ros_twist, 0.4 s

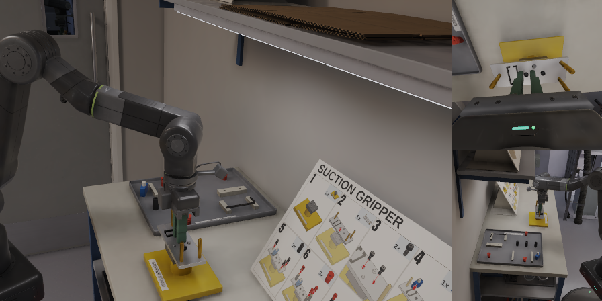R 336 -470 98, 0 0 -100, -39 -92 0, 14. Base. Camera -211 -1095 644, 68 63 -38, 69 -72 6

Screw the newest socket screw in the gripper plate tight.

twist: {linear: {x: 0.000, y: -0.001, z: 0.005}, angular: {x: 0.00, y: 0.00, z: 1.46}}
gripper: {position: 0.014}
cmd_vel: {linear: {x: 0.000, y: 0.000}, angular: {z: 0.000}}
